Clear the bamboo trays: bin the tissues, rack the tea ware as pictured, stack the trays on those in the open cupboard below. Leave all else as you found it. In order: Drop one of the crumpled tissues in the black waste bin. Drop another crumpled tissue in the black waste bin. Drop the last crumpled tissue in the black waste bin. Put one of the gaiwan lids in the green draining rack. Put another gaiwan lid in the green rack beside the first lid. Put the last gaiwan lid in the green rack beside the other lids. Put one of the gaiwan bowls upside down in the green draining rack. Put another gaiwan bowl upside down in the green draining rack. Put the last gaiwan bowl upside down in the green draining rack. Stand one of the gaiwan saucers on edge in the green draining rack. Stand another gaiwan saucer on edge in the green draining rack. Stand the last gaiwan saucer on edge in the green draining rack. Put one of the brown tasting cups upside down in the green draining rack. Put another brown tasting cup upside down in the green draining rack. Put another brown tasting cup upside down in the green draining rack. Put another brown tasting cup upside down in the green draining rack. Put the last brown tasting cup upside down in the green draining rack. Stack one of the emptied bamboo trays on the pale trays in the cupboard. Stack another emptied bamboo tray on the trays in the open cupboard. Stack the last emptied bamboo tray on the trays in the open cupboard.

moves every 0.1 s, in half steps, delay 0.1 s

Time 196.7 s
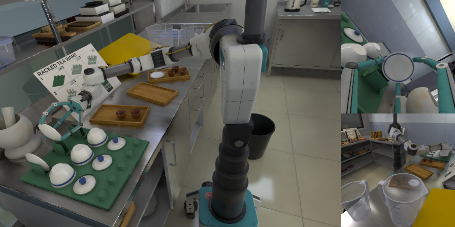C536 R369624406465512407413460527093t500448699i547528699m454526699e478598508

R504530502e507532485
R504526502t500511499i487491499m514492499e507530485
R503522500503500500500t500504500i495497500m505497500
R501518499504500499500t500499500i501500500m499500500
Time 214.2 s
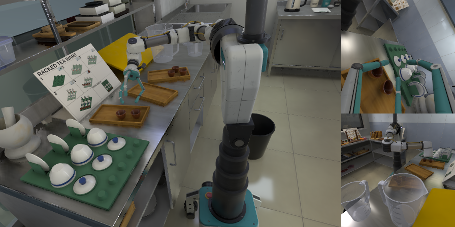C536 R438626461497538407413454484062t500462699i532518699m468519700e529579546

hold
hold
hold
hold
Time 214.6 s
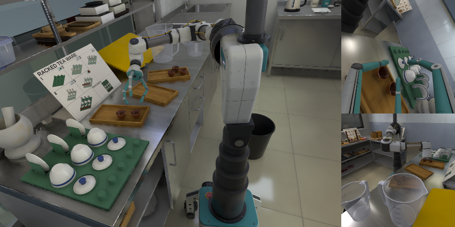C536 R442627462500539408413454481063t500462700i533519699m467519700e530578546

R502520496501500501500t500498500i502501500m498501500
R503544492
R502564487
R502568484
R502562484
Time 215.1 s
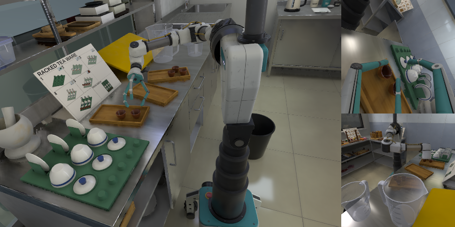C536 R442633462500539408413454481066t500460699i534520699m466520699e529580545

R502550487e487520493
R502530490e490508496
Rt500503500i498499500m502499500
R501504499t500508500i493496500m507496500
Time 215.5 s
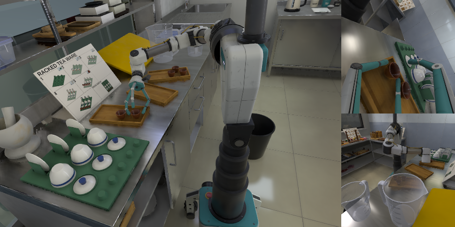C536 R442643460500539408413454481067t500460699i534520699m465520699e527584544

Rt500512500i490494500m510494500
R503502500t500502500i498499500m502499500
R503502500t500505499i494496499m507496499
Rt500508497i490494497m512492496
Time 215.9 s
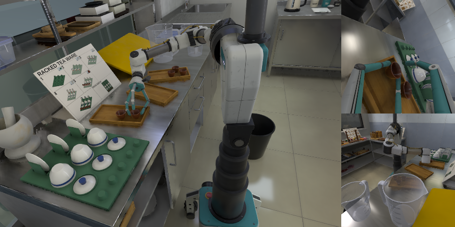C536 R442643460499539408413454481051t500469700i526515699m472517700e527584544

Rt500511497i487492496m514491496
Rt500512497i489494497m513490496
Rt500512498m511487497
Ri498499500m510486497
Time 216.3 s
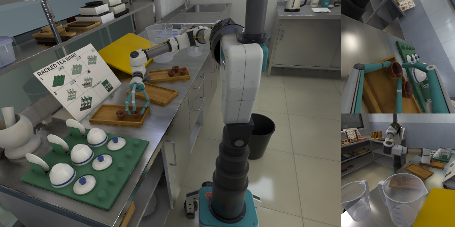C536 R442644460499539408413454481038t500471698i515509696m476519699e527584544

Rm510485497
R501486499t500509498i502501501m508486497
R501464499499500501500t500508498i502501501m507486497
R499436493501498504500t500507499i503502501
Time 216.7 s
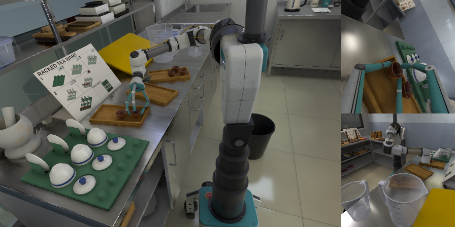C536 R442644460499539408413454481037t500471699i513508696m475519699e527584544

R495412480504492507500m507488498
R484412452511480514500i502501501
R468428414519466523500i502501501m507490498
R457452383526454533500t500508499e382524458
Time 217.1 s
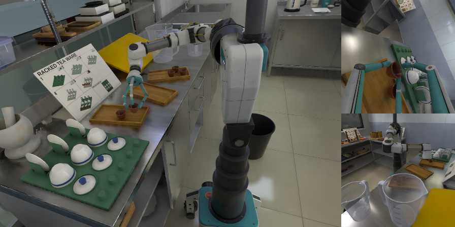C536 R441632458501541409416451477040t500470699i516509697m474517699e527581545

R451470365530448537500e357526440
R452478357533446540500e350518427
R457482353533446540500t500507498m507490498e348510413
R461484352534446542500e349498400
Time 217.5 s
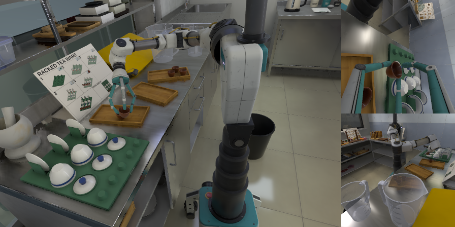C536 R434627438517557419437443447041t500470699i517510697m474517699e505585536

R462488351534446542500e355490389
R467492349534446542500e364482378
R469496347534446542500e371474366
R474498345534448542500e383466357
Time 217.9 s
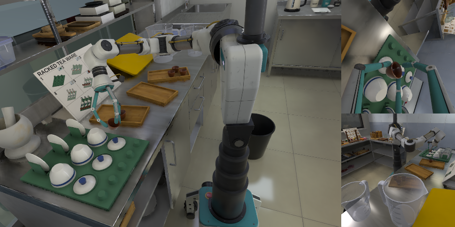C536 R428627415524576439472445421041t500470699i517510697m473517699e480584518

R478502344536448543500
R482504343536448543500
R487508341536448543500
R491512340534448545500
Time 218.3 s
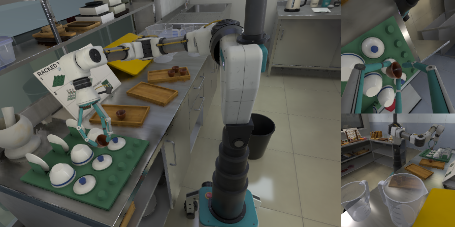C536 R423628391520591463510461409041t500470699i517510697m473517699e461578492

R494518340534448545500e453454315
R496520346532450542500e470456318
R499520357529454539500e485462329
R501518383525462532500e499472360
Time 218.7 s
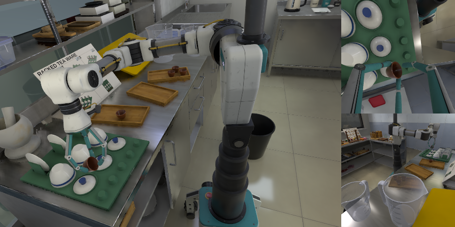C536 R420632366504599486545486412041t500470699i517510697m473517699e452571461

R503514414518474524500
R503506448511484517500
R502502476
hold
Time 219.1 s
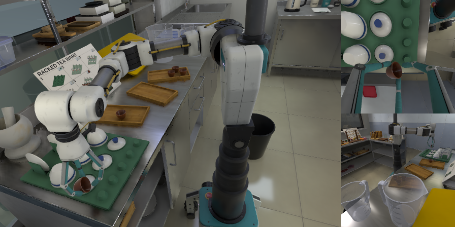C536 R419635350491600498561504421041t500470699i517510697m473517699e452567441

hold
hold
hold
hold
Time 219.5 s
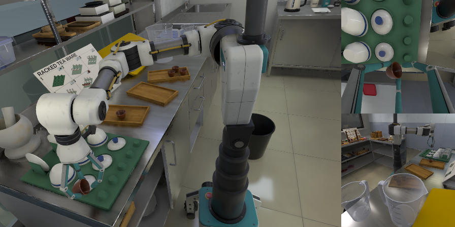C536 R419635349489599498562506422041t500470699i517510697m473517699e452566440

hold
R503500500
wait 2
R504518502
R508538503501500499500
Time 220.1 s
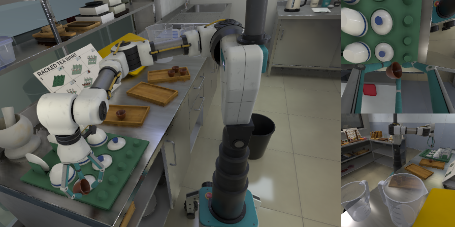C536 R419635350489599498562506422041t500470699i517510697m473517699e452566440

R511552503500500497500
R513548502500500497500
R517528500502500496500
R524508502502500493500
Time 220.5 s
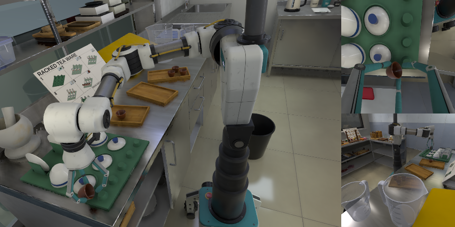C536 R421643350490600498562505422041t500470699i517510697m473517699e452571440

R530494502502500490500
R531490504502500487500
R530496505502500484500
R528504503502500482500
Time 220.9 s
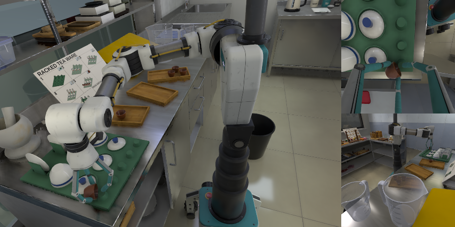C536 R425643351496600499562502422042t500470699i517510697m473516700e452572441

R527512502503500483500
R523518501502500487500
R520522500502500493500
R516524502
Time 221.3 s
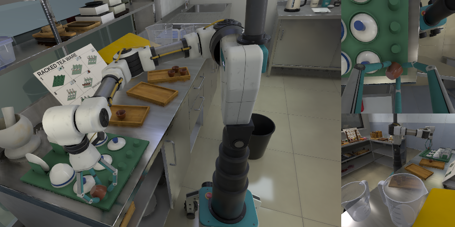C536 R430645352504600500562498422041t500470699i517510697m473516700e452573440

R510518502
Rt500505499m506493498
Rt500502500m502498500
Rt500499500m499500500
Rt500499500i501501500m499500500
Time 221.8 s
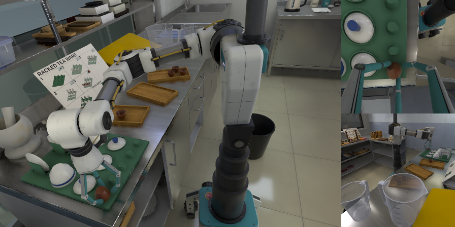C536 R431647352505600501562497422042t500470699i517510697m473517700e453575440

Rt500498500i502501500m498500500
Rt500498500i503502500m498501500
Rt500497500i503502500m497501500
hold
Rt500499500i506503501m499500500
Ri508504501m501499500
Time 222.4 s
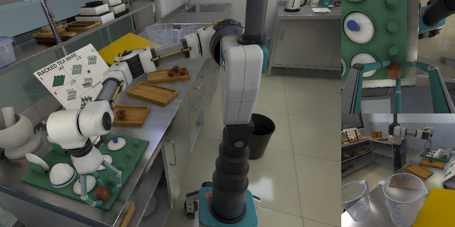C536 R431648352506600501562497422050t500466699i521512698m469518700e453575440

Ri507504501
Ri504503501
Ri502501501
hold
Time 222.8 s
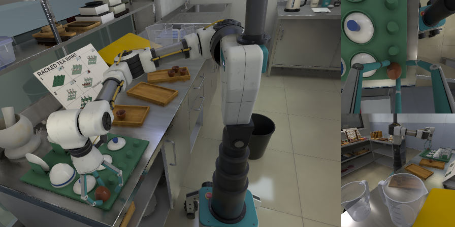C536 R431648352505600501562497422056t500466699i529517699m470518700e453575440

hold
R501476499
R501450499t500497501i503502500m497501500
R498420510499504499500t500496501e493456513
R498408530495510491500i503502500
R488418575488524479500t500499500
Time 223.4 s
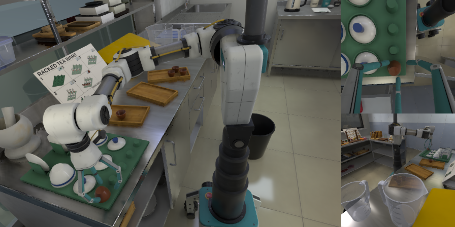C536 R431641352506600500562497422060t500463700i531518699m468518700e452572441

R485438620480536467500
R478460657474546458500
R481472671471552453500e527540687
R481478674471554453500e543542681
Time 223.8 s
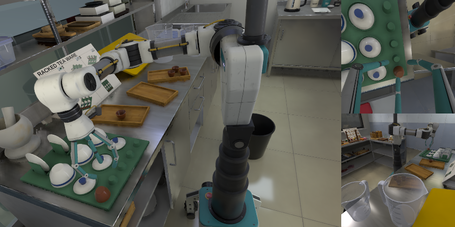C536 R430630367519597489546481413062t500462700i533519699m467519700e451571460

R483482674471554453500e558540674
R485488672470554454500e571542664
R485494672470554454500e581540652
R486498671471556456500e589538639
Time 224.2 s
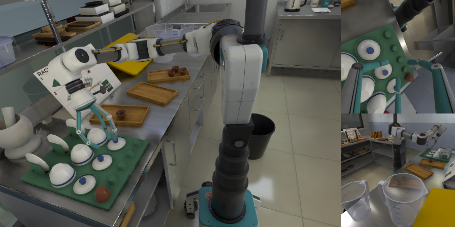C536 R427626395536586463509458410062t500462700i533519699m467519700e460578491

R488500672471556456500e592532625
R491504672471556456500e597528612
R492506671471556456500e598524600
R492510671473556457500e597522587
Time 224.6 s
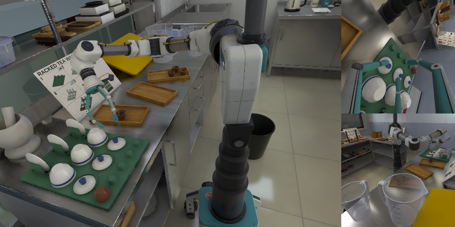C536 R425625423540567437468446422062t500462700i533519699m467519700e476584514

R495514668473556457500e593518574
R497516656474552461500e582514560
R498516637477548467500
R501512602484536474500
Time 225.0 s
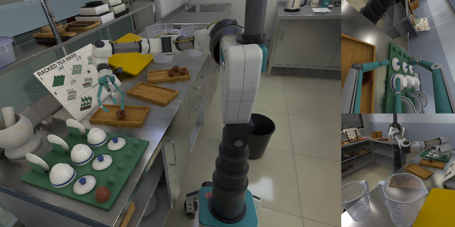C536 R423626450530546416433447447062t500462700i533519699m467519700e492587528

R501508571489526483500
R501502535
R500500514499506496500
hold
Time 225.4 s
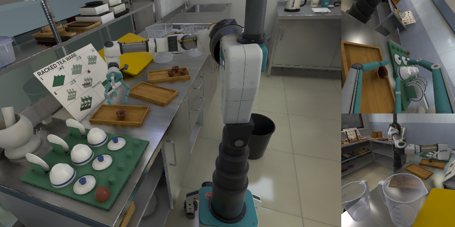C536 R422627464519536409419453465062t500462700i533519699m467519700e500588532

hold
R503498497
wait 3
R503496494
hold
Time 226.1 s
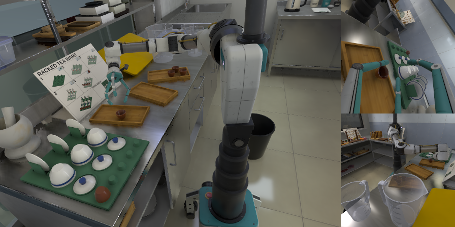C536 R422627465519536408419453465062t500462700i533519699m467519700e500588532

hold
hold
hold
R503520494t500495500i505503500m495503500
R504544490499500499500t500492500i507504500m493504500
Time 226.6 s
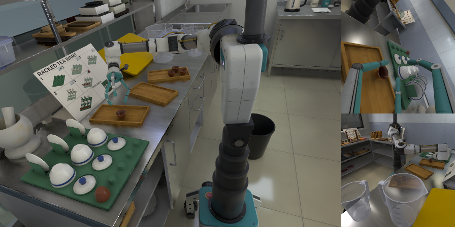C536 R422627464519536408419453465062t500462700i533519699m467519700e500588532

R506564483
R506568483m497502500
R506560483e492522486
R505546487
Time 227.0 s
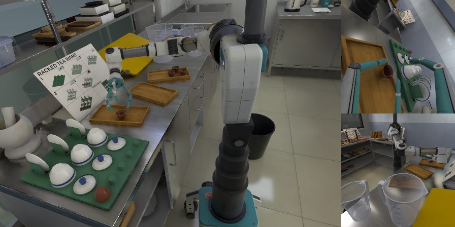C536 R422636462519535408418453466078t500455700i539523699m461522700e499592530

R504526490
R503512494t500503500i498499500m502499500
R501504499t500509500i493496500m507496500
R501504501t500512500i490494500m510494500
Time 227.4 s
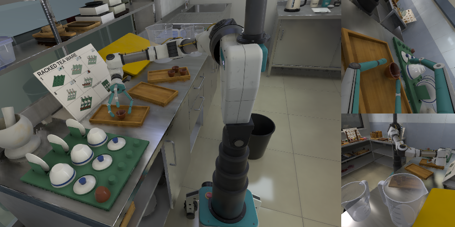C536 R423642461519535408418454466077t500455700i539523699m461523700e499594529

R501504501t500512500i490494500m510494500
R501504501t500506500i490494500m510494500
R501502499t500505499i495497499m506497499
Rt500509497i491495497m510494497
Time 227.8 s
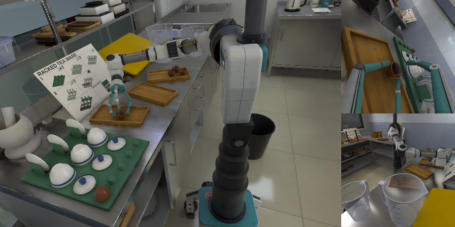C536 R423643462519535408418454466051t500468700i527516699m472517700e499594529

Rt500513497i489494497m512491496
Rt500511497
Rt500511498i493496499m512486497
Ri497498499m511485496
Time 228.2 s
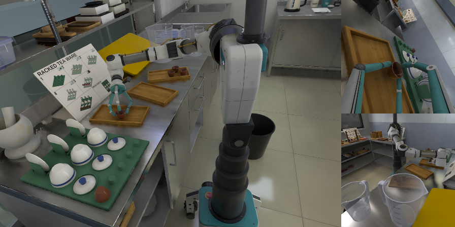C536 R423644462519535408418454466039t500471699i516509697m475519699e498594529

R503484497t500509499i500499500m509486497
R503460497i502501501m508486497
R503432492503502497500t500508498i503502501m507487497
R503408480507502490500t500508498m507488497
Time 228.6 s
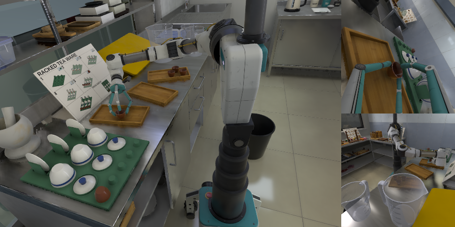C536 R423642461519535408418454466038t500471699i514508696m475518699e499594529

R504410455516502476500i502502500m507488497
R506430425526502458500m507489498e466458494
R508456398535504444500t500508499i502501501e445462478
R510472380541506439500m507489498e434464466
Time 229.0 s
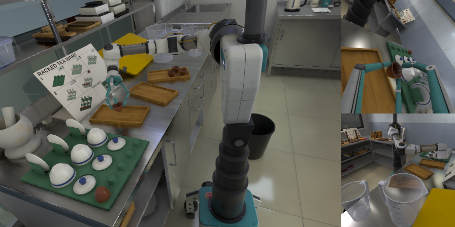C536 R423629456522539411413466464041t500471699i516510697m473517699e498588531

R511482370548510440500
R514486365552516445500t500507498
R519488358558520450500
R522490352562526458500m508490497e429454446
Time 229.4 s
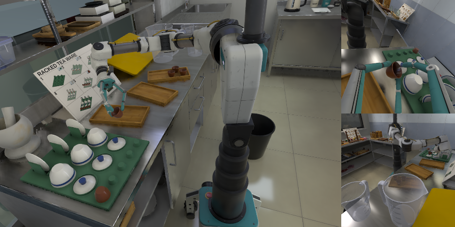C536 R426626436534552421407507464042t500471699i518511698m473517700e487582525

R526494345564530466500t500507499e424442437
R530498344567532477500
R533502344570534489500
R536506347571534499500
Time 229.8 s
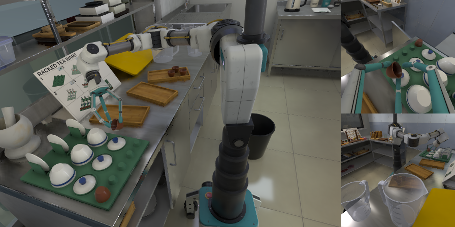C536 R429627413536570438408537487042t500470699i518510698m473517699e474573515

R537510351571534510500
R539514358570532519500
R538516364569530526500e432406330
R538518372566526528500
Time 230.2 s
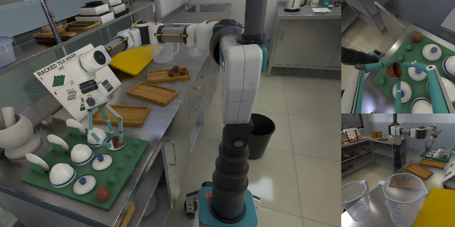C536 R434630390526590466408533519042t500470699i518510698m473517699e460560494

R534516390557522528500
R526514417545516524500
R517510448528512518500
R509504475
